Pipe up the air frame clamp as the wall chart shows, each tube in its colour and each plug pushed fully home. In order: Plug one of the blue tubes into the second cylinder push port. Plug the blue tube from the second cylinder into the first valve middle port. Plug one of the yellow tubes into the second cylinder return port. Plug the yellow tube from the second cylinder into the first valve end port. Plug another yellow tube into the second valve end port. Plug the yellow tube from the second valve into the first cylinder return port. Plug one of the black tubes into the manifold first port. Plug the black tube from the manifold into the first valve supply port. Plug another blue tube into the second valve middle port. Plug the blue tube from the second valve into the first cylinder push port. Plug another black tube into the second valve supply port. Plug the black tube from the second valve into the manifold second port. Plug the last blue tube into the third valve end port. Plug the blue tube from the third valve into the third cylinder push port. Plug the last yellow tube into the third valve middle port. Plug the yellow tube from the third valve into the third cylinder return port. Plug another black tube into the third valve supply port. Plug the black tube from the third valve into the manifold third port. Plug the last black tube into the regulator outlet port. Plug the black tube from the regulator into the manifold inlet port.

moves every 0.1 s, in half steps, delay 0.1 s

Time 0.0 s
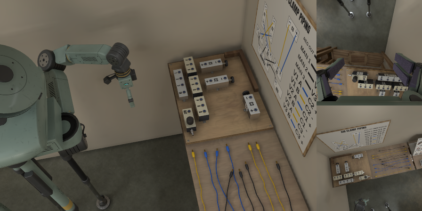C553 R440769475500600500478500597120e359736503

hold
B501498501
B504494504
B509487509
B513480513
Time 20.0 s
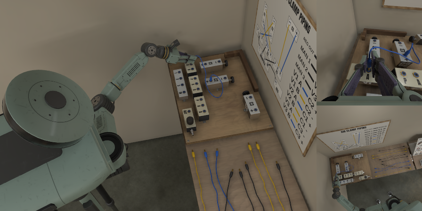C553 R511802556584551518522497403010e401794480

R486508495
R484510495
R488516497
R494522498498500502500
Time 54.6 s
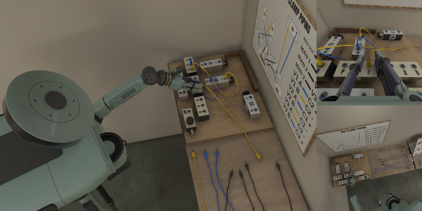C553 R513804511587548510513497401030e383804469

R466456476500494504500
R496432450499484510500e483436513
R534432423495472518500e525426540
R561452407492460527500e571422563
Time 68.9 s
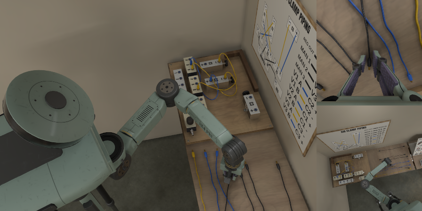C553 R541825399502600505408500539018e483760466

hold
R498498500500500500481
hold
R500500500
hold
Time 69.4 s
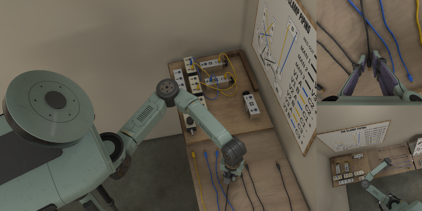C553 R541825399502600505408500539015e483760466

hold
hold
R500498500
R502476504
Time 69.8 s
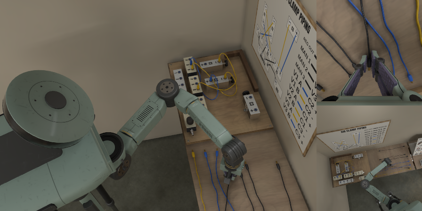C553 R541825399502600505408500539011e483760466

R507448510498498500500
R520416531494490500500
R534394554490480505500
R544384577486472505500
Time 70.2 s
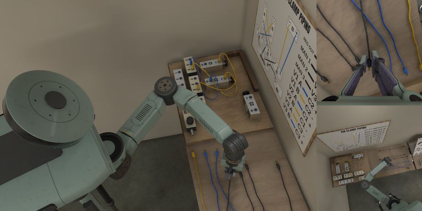C553 R543815401502600503407501537011e481756466

R545388587484466505500
R538406603480462505500
R533424620478460504500
R524446641476456502500
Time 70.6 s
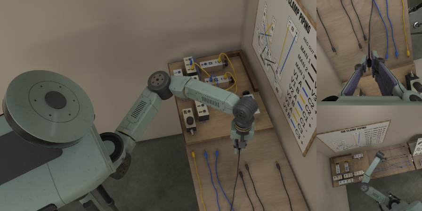C553 R552793418498600491401500515011e476750468

R515468647476454500500
R509484654476450498500
R505492650476450496500
R503494654475446492500
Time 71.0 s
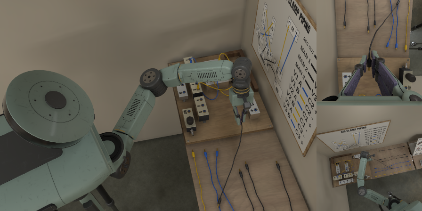C553 R555784448504596473402499483011e467752474

R501492652475446490500
R499492650477446486500
R495494651477444484500
R481496646479446482500
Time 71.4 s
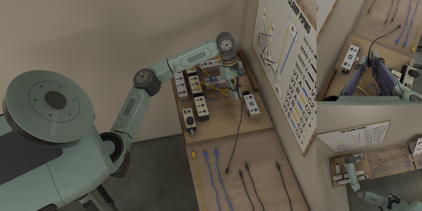C553 R556782480523589461415498447011e460756479

R465494647481446481500
R444496639482446479500
R425496626484446477500
R404498611486448477500
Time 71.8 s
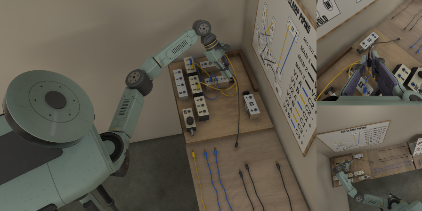C553 R549781509549578462441497419011e449761483

R389496598488452477500
R378496587492456477500
R373500576494458478500
R371512570495460480500
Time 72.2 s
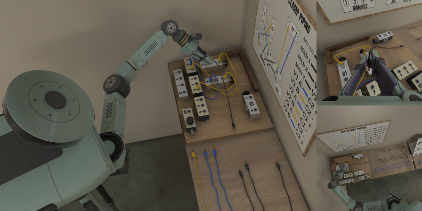C553 R527780531572566477472498404011e420770487

R378526565495466482500
R402556553497472484500
R431582537499476488500
R463586519499484492500
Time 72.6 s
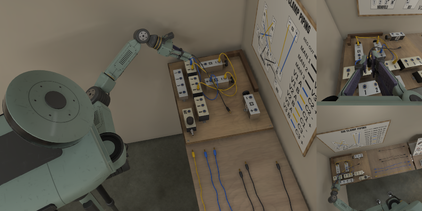C553 R501788545584553497499497400011e394787479

R481570509
R494538502
R498516500
hold
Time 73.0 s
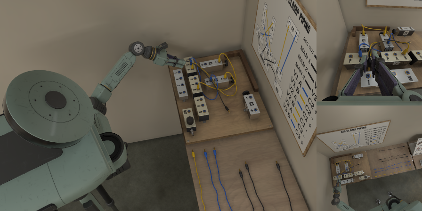C553 R497800547586551502504496400011e391794477

hold
hold
R494514500
R488528499
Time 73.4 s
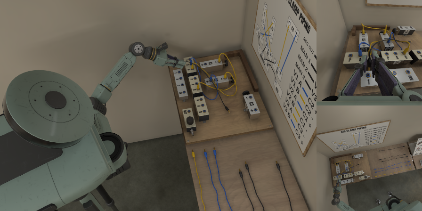C553 R497800547586552502504496400011e391794477

R490532499
R496526500
R500522500
R498518500
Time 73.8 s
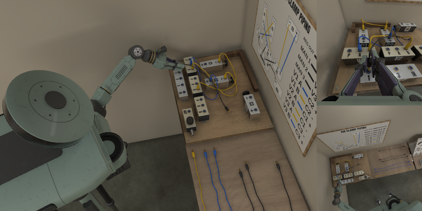C553 R495806547586551502504496400011e390797475

R494510500
R490510501
R484510499
R480512499
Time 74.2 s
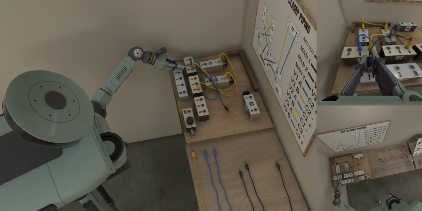C553 R495807547587550502504497400011e390798475

R482518501
R490528501498500504500
R496530500498500500500
R498530500500500498500
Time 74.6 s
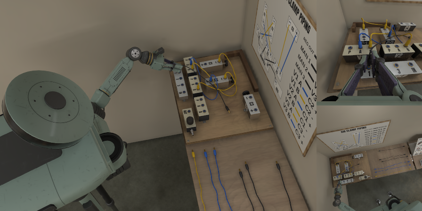C553 R492807547587550502504497400011e389799474

R500532502
R502534502498500504500
hold
R506528500
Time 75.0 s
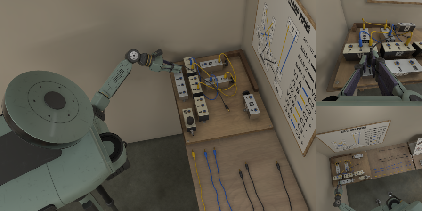C553 R491809547588547503504497400011e388802473

hold
hold
R504506500
R504498500
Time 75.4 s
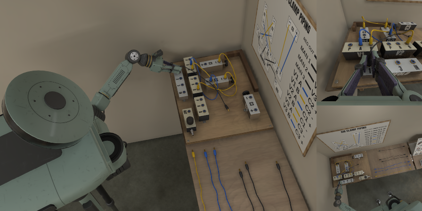C553 R491810547588547503505497400011e388802473

R504496500
hold
R504496500
hold
R500500500500500500500
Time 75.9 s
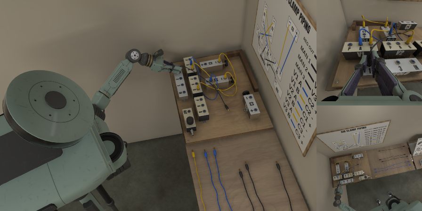C553 R491810547587549502504497400011e388801473

hold
hold
hold
R500500500500500500519
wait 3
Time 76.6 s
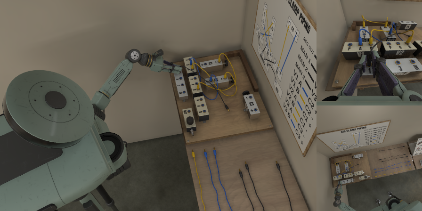C553 R491810547587549502504497400017e388801473

hold
hold
hold
R482486499
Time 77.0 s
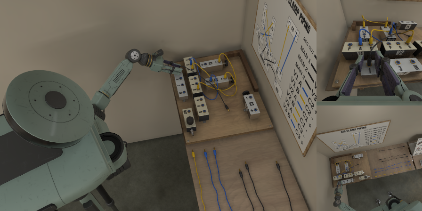C553 R491810547587549502504497400030e388801473

R462464497
R473430482499486508500
R509404461497468518500
R546414444494456527500
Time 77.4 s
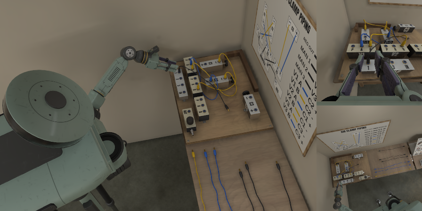C553 R487800545585552508511496401030e383797472

R566440437492448531500
R577468432488442533500
R579486432484438531500e561360532
R579498434478434532500
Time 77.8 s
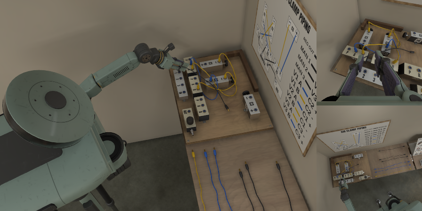C553 R500789531563570533548497412030e380771474

R578502438474430530500
R578500438470428528500
R576500438468428522500
R578504438463426521500
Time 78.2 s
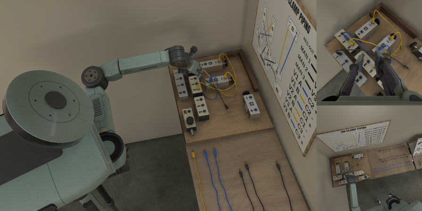C553 R517789518528587540584498446030e406747481

R576510438461428515500
R577518434459428509500
R577530432458428505500
R577546432460430501500
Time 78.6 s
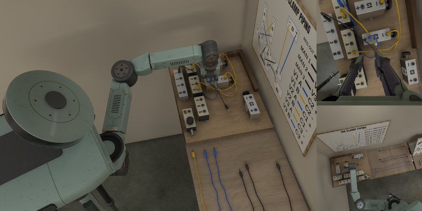C553 R535793503501599517600499503030e445743480

R570566439466438495500
R556578448471450492500
R537570463481468493500
R524554478
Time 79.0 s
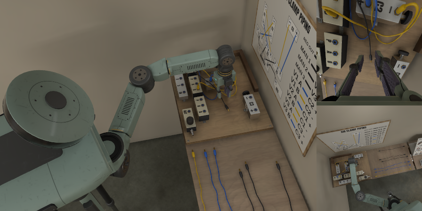C553 R546805493501600497593500537030e456751479

R511528491498496498500
hold
hold
hold
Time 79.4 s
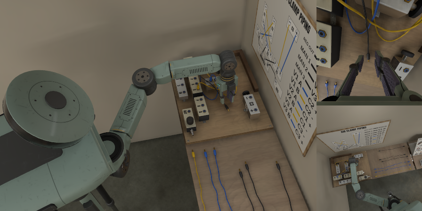C553 R548810491502600495591500540030e458755479

R496522502502500500489
R492544505
R492552503
R498542500
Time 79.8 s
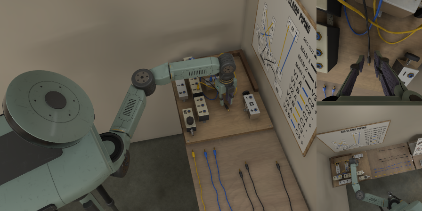C553 R547816492502600496591500541023e457757480

R500524498
hold
R500500502
hold
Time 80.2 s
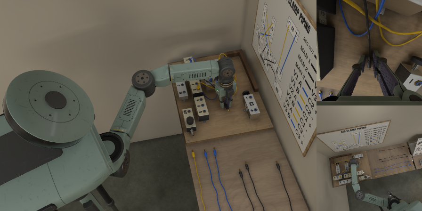C553 R547820492502600496591500540019e456760481

R500500500500500498481
hold
hold
hold
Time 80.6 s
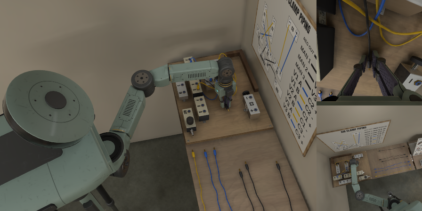C553 R547820492503600496591499540011e456760481

hold
hold
R500496500
R498474504
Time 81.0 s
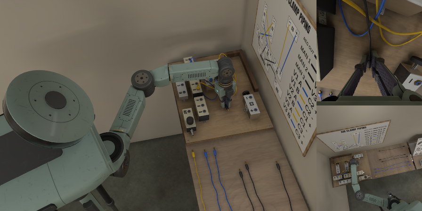C553 R547820492503600496591499540010e456760481

R497448510502504502500
R488418527510518505500
R481400544523534506500
R472396560533548508500
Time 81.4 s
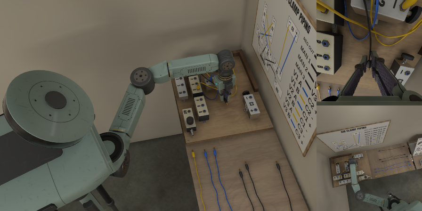C553 R545805497500600503596499529010e456751479

R467402573539558507500
R462418581542562503500
R460438583542562497500
R458454587542562493500
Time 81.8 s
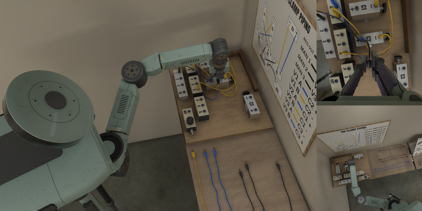C553 R537788513506595531599498486010e445740479

R457466589541564487500
R453480592541564481500e367524518
R451488592536564477500
R449490596532562474500
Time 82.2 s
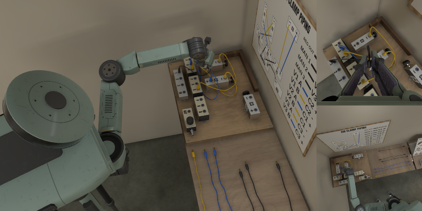C553 R528783531534581547583498444010e420743482

R447490600530562472500
R447498602526558468500
R449508600522552468500
R453528592516544473500
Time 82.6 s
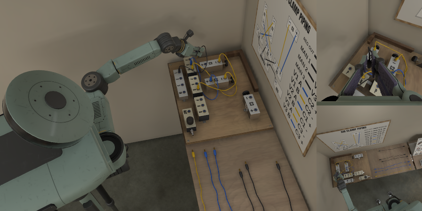C553 R519781549564565541556497417010e403757483

R460552579512538477500
R472564556507526483500
R486560531
R497540512502502498500
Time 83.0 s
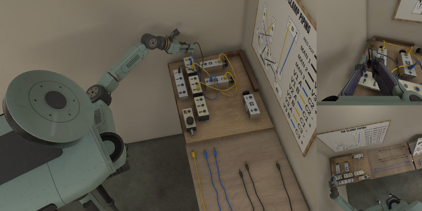C553 R511791564581551528535497406010e401779483

hold
R498504502
hold
hold
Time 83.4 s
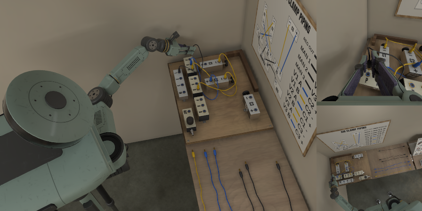C553 R511795565581551529535498406010e401783482

R500502500
R496516498
R494530498
R496534498
R498528500
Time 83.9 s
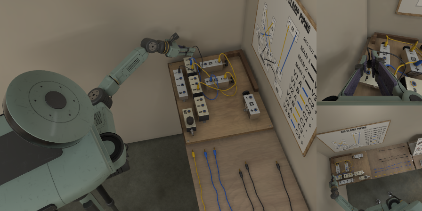C553 R510798565581551529535498406010e400785482

R500522500
R498518500
R498512498
R494512496
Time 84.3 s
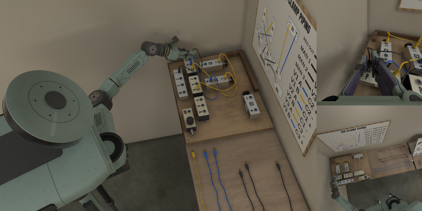C553 R510802565581550529535498406010e400788481

R492512497
R490514497
R492520499
R496526498498500502500
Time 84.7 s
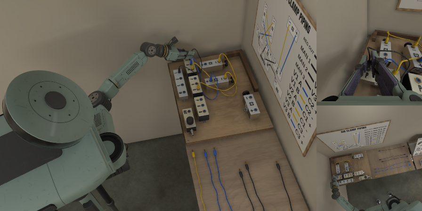C553 R509802564582550529535498406010e398789481

R498524500500500498500
R498528500500500496500
R500530500
R502530500500500502500
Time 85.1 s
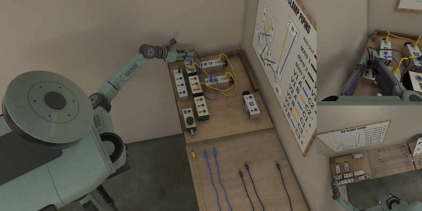C553 R508803564583547530535497406010e398791480

R502524500
hold
hold
R502510502
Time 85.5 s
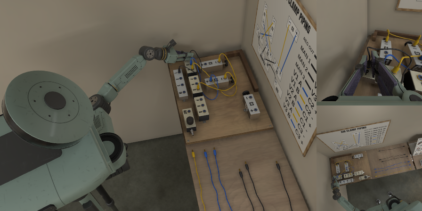C553 R508804564583546530535498406010e397793479

R502498502
R502496500
hold
R500496500
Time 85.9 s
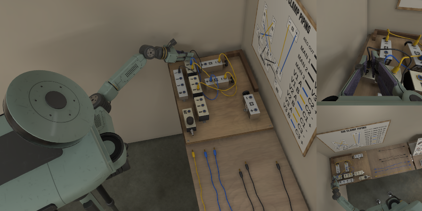C553 R508804564583548529535497406010e397791480

hold
R500496500500500500520
hold
hold
hold
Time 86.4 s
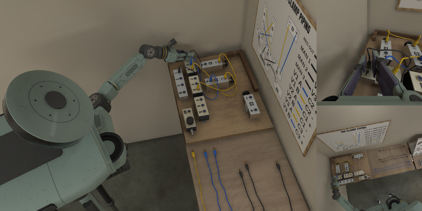C553 R508803564583548530535497406018e398791480

R500502500
hold
R496498498
R477486492
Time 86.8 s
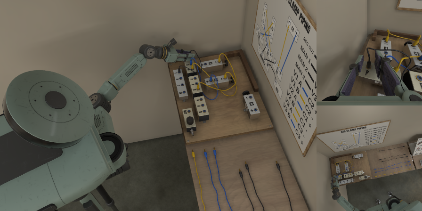C553 R508804564583548529535497406030e398791480

R460470477500502500500
R464444447498510504500
R484430415497522512500
R508440389495534520500
